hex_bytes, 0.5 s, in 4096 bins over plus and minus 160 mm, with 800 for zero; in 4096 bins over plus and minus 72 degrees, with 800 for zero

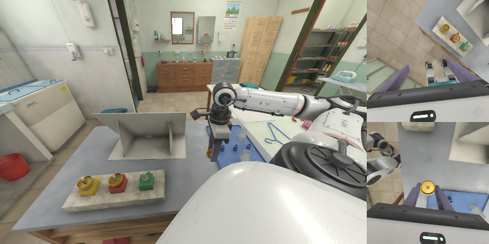R 121 396 346, 1 100 0, 1 0 100, 48. L -348 147 45, 0 100 0, 62 0 78, 128. Base. Head -52 34. Camera 538, 0 57 82, 100 0 0

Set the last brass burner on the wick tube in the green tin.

DE366E7808047F76C8B27800800800800800800000800800800800800
